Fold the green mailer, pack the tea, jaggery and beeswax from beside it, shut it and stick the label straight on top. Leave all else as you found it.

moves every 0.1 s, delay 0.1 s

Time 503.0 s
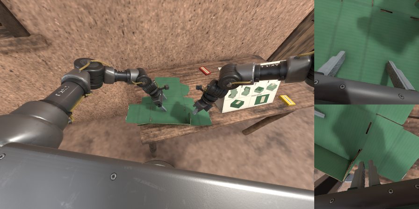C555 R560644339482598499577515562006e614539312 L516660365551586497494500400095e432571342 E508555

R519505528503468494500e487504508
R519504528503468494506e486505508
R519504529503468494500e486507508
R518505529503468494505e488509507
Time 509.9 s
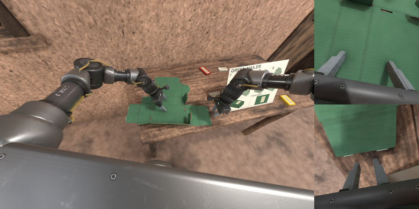C555 R596655344500600500498500600030e626550304 L516660365551586497494500400095e432571342 E508555

hold
R500510502
R498519502499499501500
R495521502498499501500
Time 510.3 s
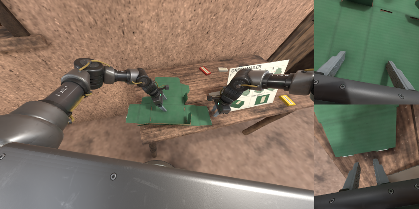C555 R596656344500600500498500600030e626550305 L516660365551586497494500400095e432571342 E508555

R493514502
R491507502499500500500
R492502501501500500500
R493499501508500500500
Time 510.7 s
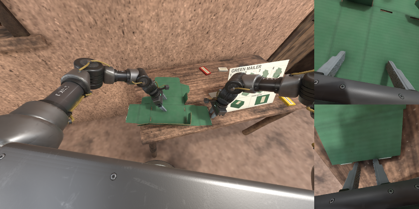C555 R594661344500600498497502600030e623555307 L516660365551586497494500400095e432571342 E508555

R493497502514500501500 L500512497
R492495502513502501500 L500512497
R492497502507505502500
R493498502503506503500
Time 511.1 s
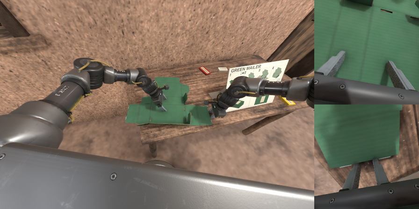C555 R593660344502599513500487599030e628554303 L515660365551586497494500400095e431570342 E508555

R494499502501506503500
R493496502
R493494502499501503500
R490490503492497508500
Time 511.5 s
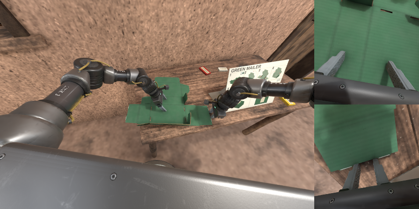C555 R593660344502599514507486599030e629554302 L516660365551586497494500400095e431570342 E508555

R486486503486494514500
R478480504488495525500
R470477504495497534500
R465481504500499540500
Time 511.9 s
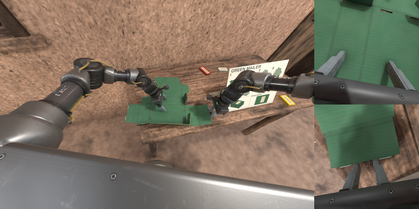C555 R589653344480598500503501600030e633552299 L516660365551586497494500400096e432570342 E508555

R465491503502500539500
R475507503501500529500
R484521502501500518500 L502512498
R490527501500500509500
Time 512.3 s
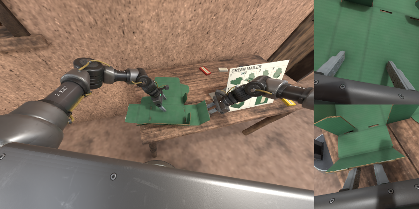C555 R577651345439580501502501600030e637563292 L515660365550586497494500400096e431570342 E508555

R494523501
R495507501500500499500 L503512498
R495491501500500496500e500487503
R492479502500500493500
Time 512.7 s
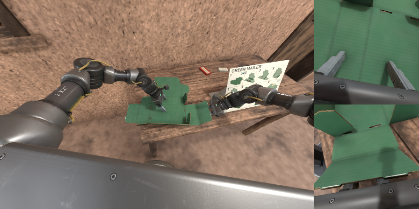C555 R575657344436577501503501600030e636567293 L516660365551586497494500400096e432570342 E508555

R489476502500500491500
R491483502
L503512498
hold
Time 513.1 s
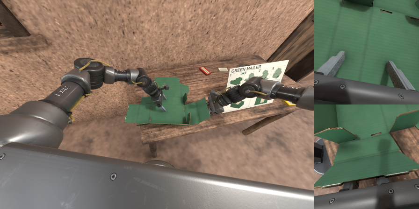C555 R572649345444583502503500600030e636559295 L516660365551586497494500400096e432571342 E508555

L503512498
hold
R496496502500500499500
R486487503500500496500
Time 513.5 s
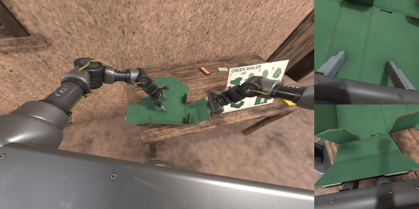C555 R571649345444583502503500600030e636559295 L516660365550586497494500400096e432570342 E508555

R476480503499499493500
R468480503499499491500
R463485503499500490500
R459492503500500490500
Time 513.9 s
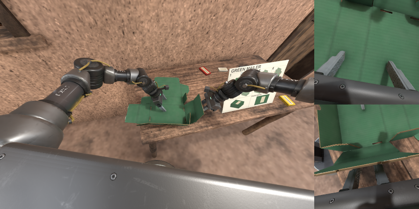C555 R562641345452588501503500600030e629553302 L516660365550586497494500400096e432570342 E508555

R473491503500500493500
R506482502
R536473501500500502500 L501504498500500501477
R550471500500500507500 L498488498
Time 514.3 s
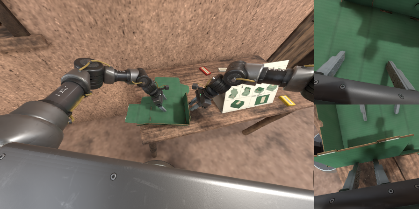C555 R557635345460592501503500600030e629547303 L516660364551586497494500400096e433570341 E508555

R541472499499500510500 L495471498500500501460
R520471499500500510500 L490457500501500499464
R490474500500499510526 L488457497500500499460
R461485501500499511500e495505505 L486461493500500500472
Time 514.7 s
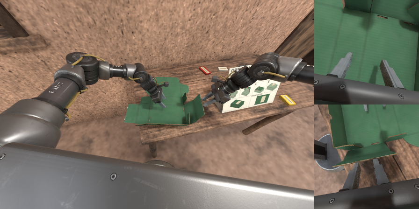C555 R568623345449586501503500600030e636544293 L513648363550586497494501400050e424561342 E508555

R443496502500500512540e488512514 L484470482500500502480
R437503502500500513540 L478482465500499503500
R438510501500501511533 L473490450500499504493
R440524500 L470495442500499505500e474492494
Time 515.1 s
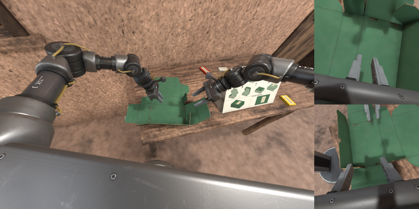C555 R547622345435576501502501600076e630551299 L505637353548588498495501400016e414555340 E508555

R441537501501500502512 L469496440500499505494e477491494
R444545502 L469497440499499505500e481491495
R451549502 L469497440499499505497
R461552500500501500500 L469498440499500506500
